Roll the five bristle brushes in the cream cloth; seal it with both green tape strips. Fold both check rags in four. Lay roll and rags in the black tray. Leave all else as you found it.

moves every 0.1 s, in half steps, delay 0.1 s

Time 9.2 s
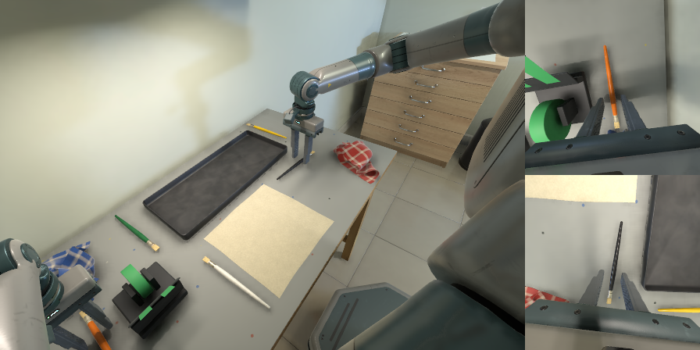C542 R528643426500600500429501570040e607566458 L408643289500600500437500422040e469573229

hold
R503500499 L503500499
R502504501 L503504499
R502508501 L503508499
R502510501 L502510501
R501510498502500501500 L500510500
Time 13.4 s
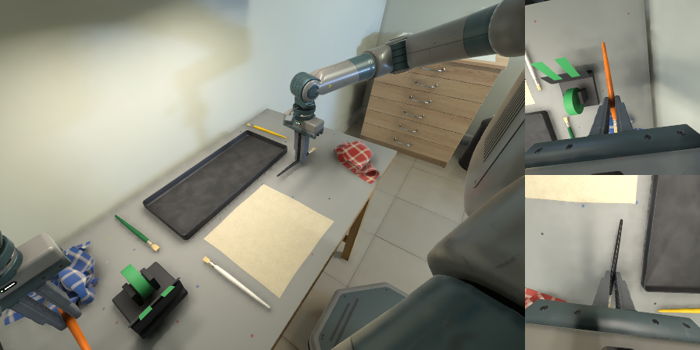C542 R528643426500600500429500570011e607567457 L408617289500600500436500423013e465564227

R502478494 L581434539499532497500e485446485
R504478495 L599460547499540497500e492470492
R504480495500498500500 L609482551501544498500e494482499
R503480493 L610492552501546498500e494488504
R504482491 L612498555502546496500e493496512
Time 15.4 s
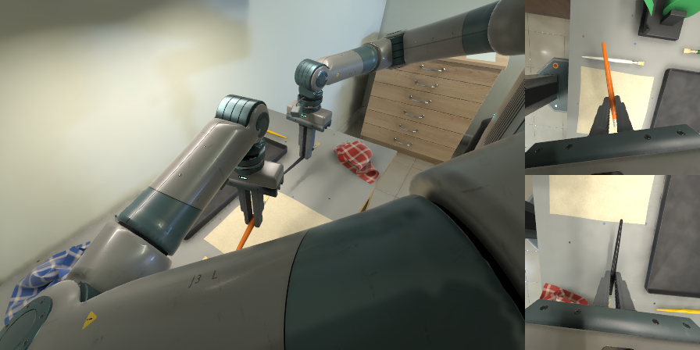C542 R530631415500600500424500565011e603563458 L492620340500600499408500540013e456563263

R504494480500496500500 L580582552501536498500
R504496480500496500500 L569592543502530501500
R504498480 L550596530502522501500
R503498482500498500500 L533592519502514501500
R504498486500498500500 L518572510
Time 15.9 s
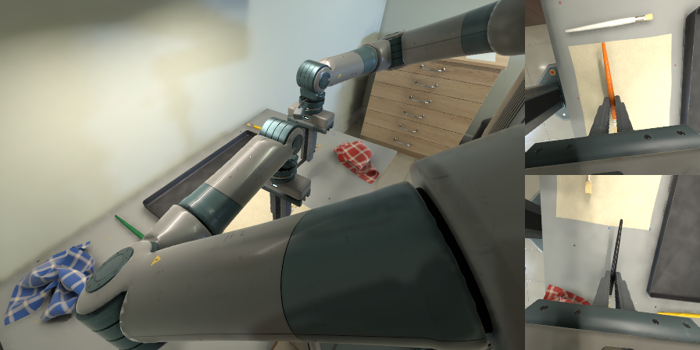C542 R531631411500600500423500563011e602564458 L507638351500600499420501560013e462573279

R502498490 L507550503
L503524499502502501500
R502498496 L503510499
hold
hold
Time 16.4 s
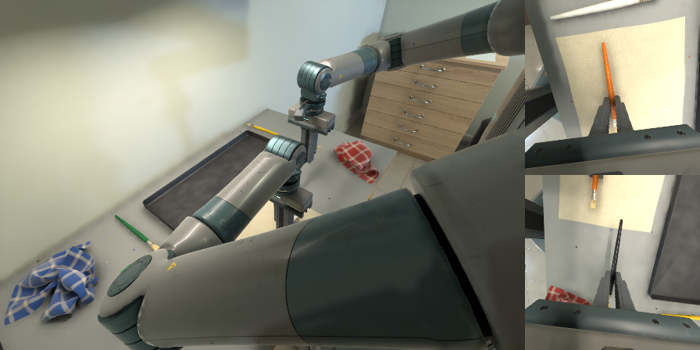C542 R531631410500600500422500563011e601564457 L509647352500600500422500562013e465579280

hold
hold
hold
R501498498 L499498497
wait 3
L501498498500500500514
hold
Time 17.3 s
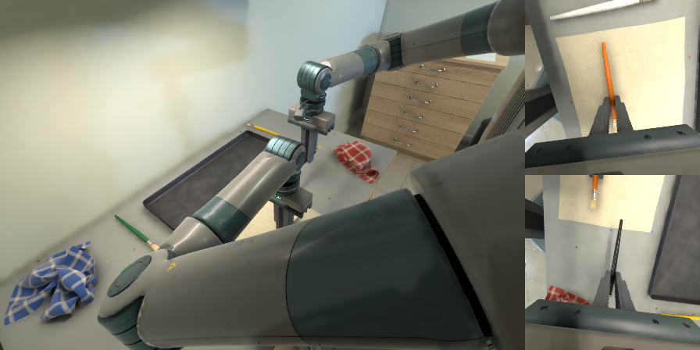C542 R531631410500600500422500563011e601564457 L508647352500600500422500562013e465579279

L501498498500500500495
hold
hold
R501498498
hold
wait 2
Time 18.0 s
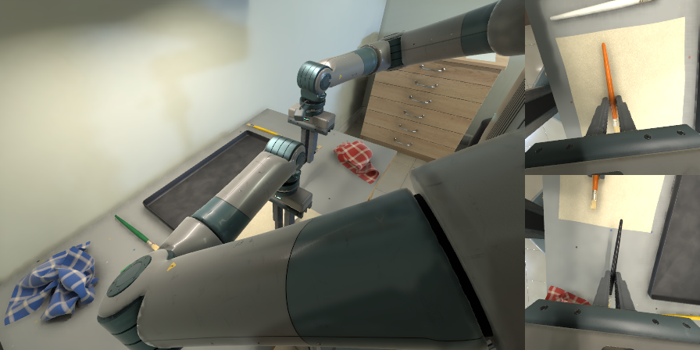C542 R531631410500600500422500563011e601564457 L508647352500600500422500562020e465579279

hold
L501500498500500500505
hold
hold
hold
R501498492 L501488498
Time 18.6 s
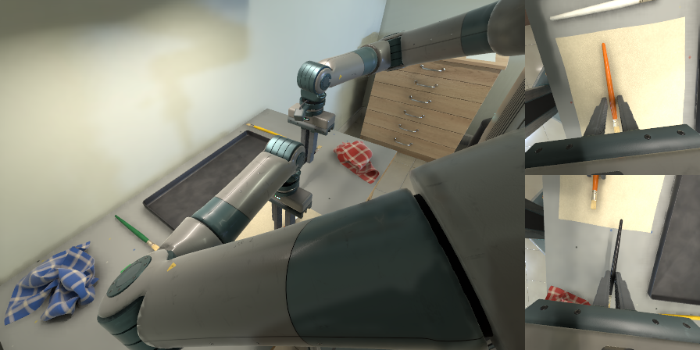C542 R531631410500600500422500563011e601564457 L508647352500600500422500562025e465579279

R504498486 L496474498500498500500
R505498474 L486450498500492500505
R507498464 L472432494500486500504
R508498451500498500500 L447422490502474501500
R509498443 L428426486500466500500
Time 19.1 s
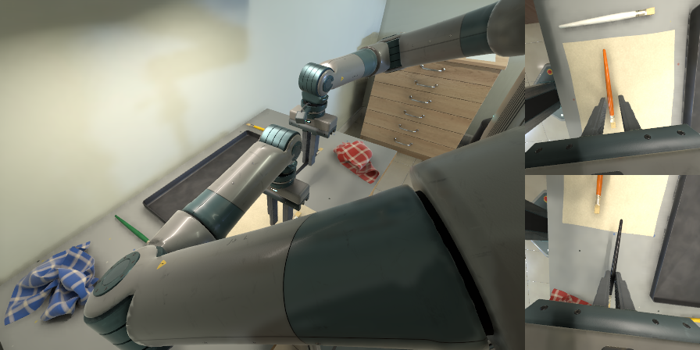C542 R532631405500600500422500563011e600565456 L505639351500600500419500558029e463575279

R507498438 L413436484500458500500
R505498439 L409450485500456500504
R500498439 L409460485500456500500
R498498438 L409468485500456500500
R496498437 L410474485500456500500
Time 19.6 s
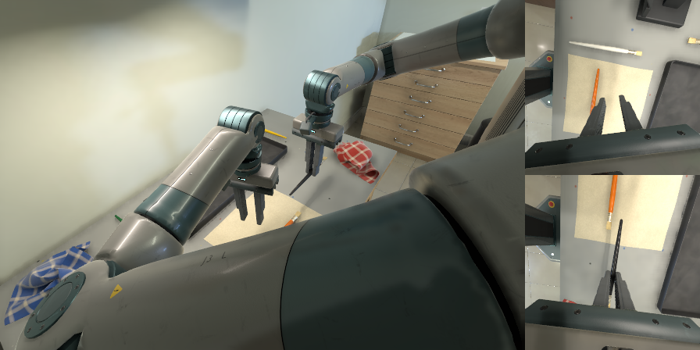C542 R533630393500600500422500562011e594569452 L486627348500600500405500530033e458567270

R496500439 L408478486500456500503
R491500440 L408480486500456500500
R489498441 L407482488502456501500
R483498443 L407484488499456502500
R481498444e445500470 L408486491499458502503
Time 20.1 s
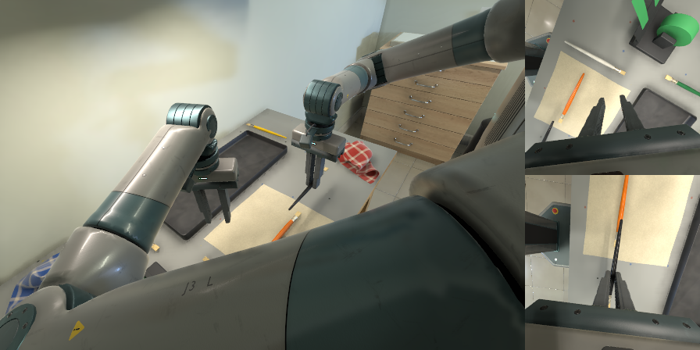C542 R531631379500600500422500562011e584573446 L466623345501600500400501497036e456562261

R478498445e444496469 L407486495499458502500e492480492
R473498447 L406488496501456503500e493480497
R470498448 L406492501501456503500
R469498452e446490468 L407494503500456500500
R468500453e442474473 L405498509500456500500
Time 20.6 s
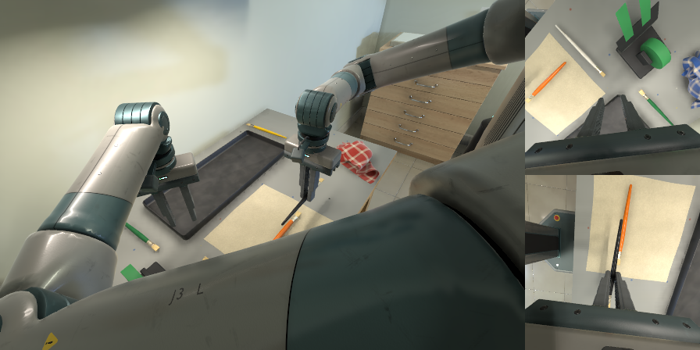C542 R525631368500600500422500562011e573574438 L445621344500600500406500465039e454558259

R465502455e445476472 L402500515500456500505
R466506453 L402508521501456503500
R466510453 L400514524501456503497
R467514455 L402528530500458504500
R468522458 L403544532499458502500
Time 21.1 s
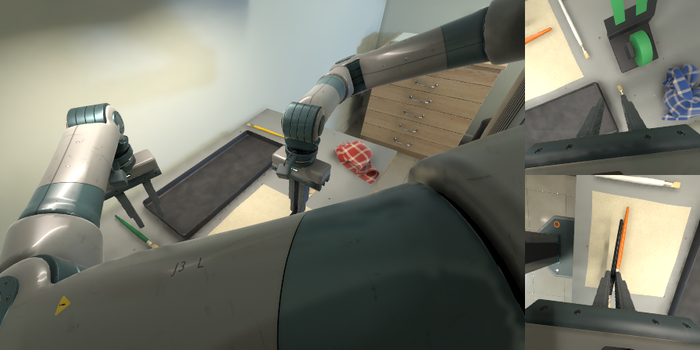C542 R517632357501600500422500562011e562571430 L423623347502600500423501436041e454556266

R473530462 L415568531498464504500
R479538469 L428586526499470502500
R485542478 L452596516500480504500
R491540485 L472592510500486504500
R497532492 L489572504
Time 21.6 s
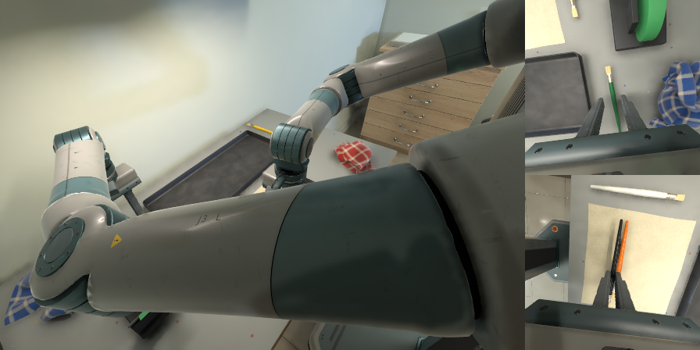C542 R512640350501600500422501562011e557575422 L406639352502600500440501420041e456560283

R500522496 L497548501
L502524501
hold
hold
hold
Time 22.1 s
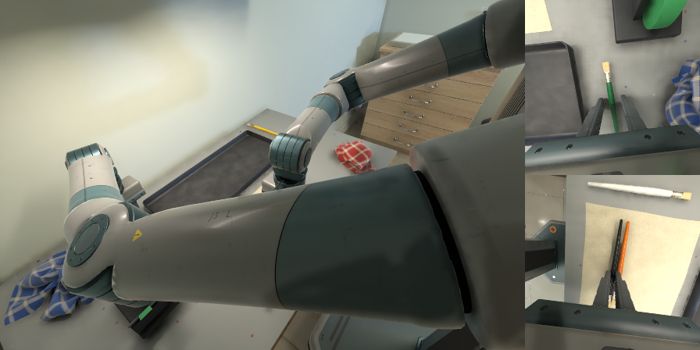C542 R511644349500600500422500562011e557577421 L405648352500600500442500419041e459564288

hold
hold
hold
R504498502 L504496500
L506496501
hold
R504498502
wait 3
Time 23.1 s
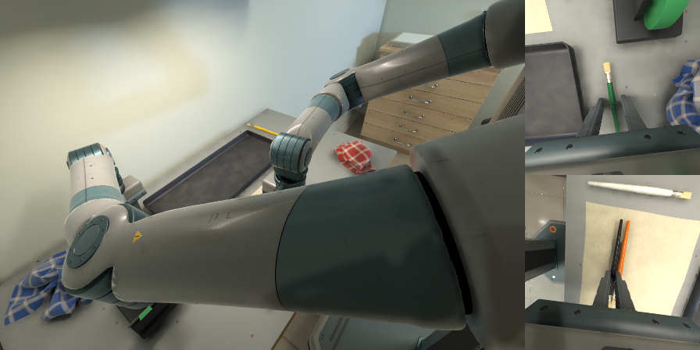C542 R511644350500600500422500562011e557577421 L405648353500600500442500419041e459564287

R502500501 L502496501500500500494
R502500501502500501504 L502496501500500500487
hold
R502500501
hold
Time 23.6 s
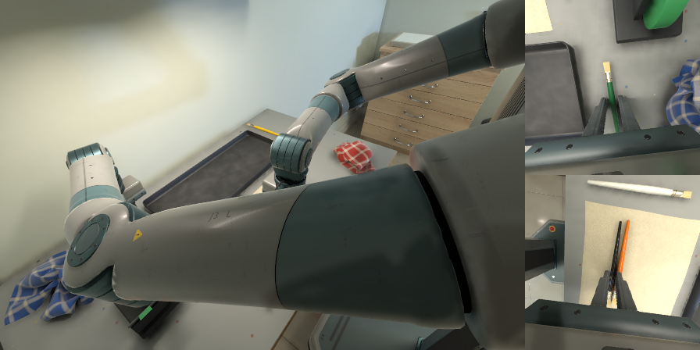C542 R511644350500600500422500562015e557577421 L405648353500600500442500419028e459564288

L504496500500500500493
hold
R503498499499500502503 L503496499500500500493
hold
R502498501 L502496501
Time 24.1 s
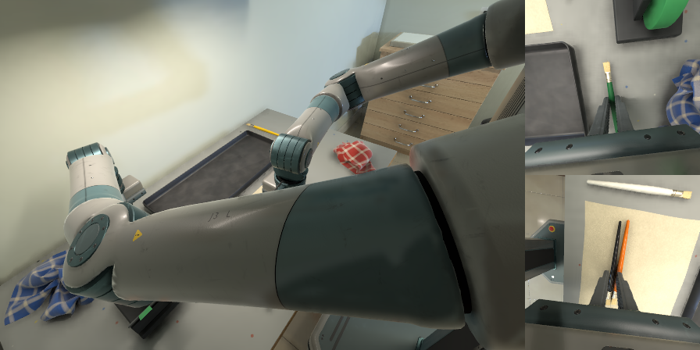C542 R511644350500600500422499562018e557577421 L405648353500600500442500419014e459564288

hold
L504496502500500500493
L504496500500500500493
R503498499500500500505
L503496499
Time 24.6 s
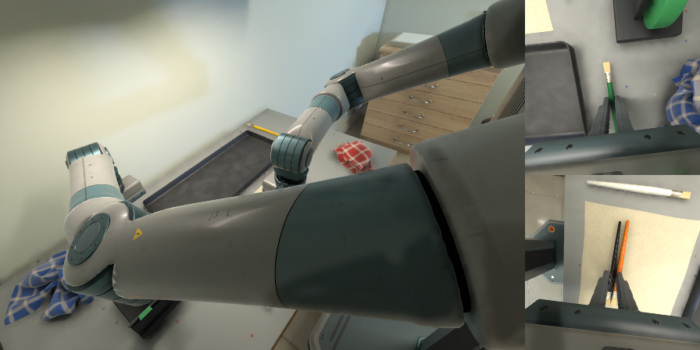C542 R511644350499600500422499562018e558577421 L405648353501600500442500419013e459564288

R503498499500500500497
hold
hold
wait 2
R502488501 L504486500
R504474506500498500503 L506472501499502502500
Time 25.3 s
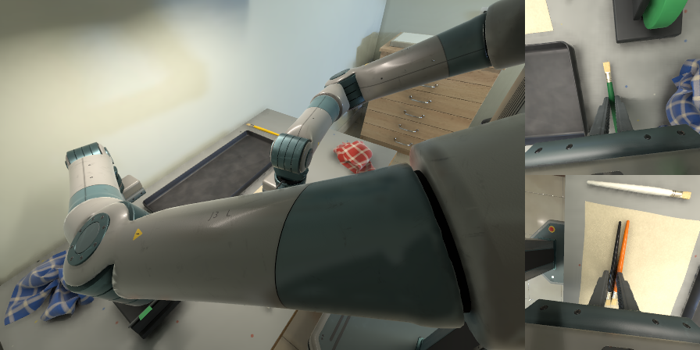C542 R511644350500600500422499562020e557577421 L405648353501600500442500419013e459564288

R504450521500494500500 L511448500499504502500e489478484
R507434540500488500505 L520426498499508502500e483470473
R510426568502482501500 L538410497500516500500e480468461
R514432593502474501503 L562406498500524500500e482474455
R516444614503468499500 L581422498500534500500e487482455
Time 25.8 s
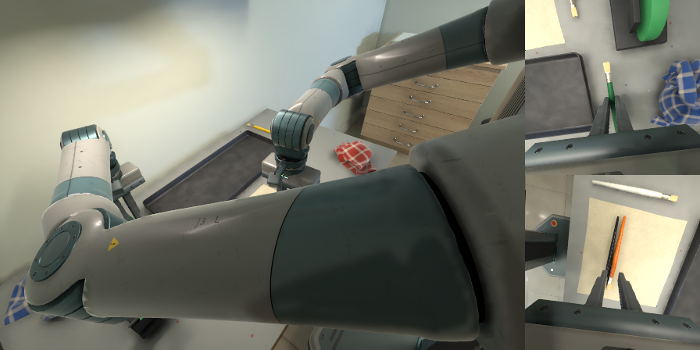C542 R512633357499600501417499556029e558571427 L409635353499600500437499423013e456560282

R519456623503466499500 L594440499498538499500
R519468628502464501500 L599462497499542497500
R518476630502464501505 L601478498499542497500
R516482631502462501500 L601488498499544497500
R514484630504462502500 L599494497499544497500
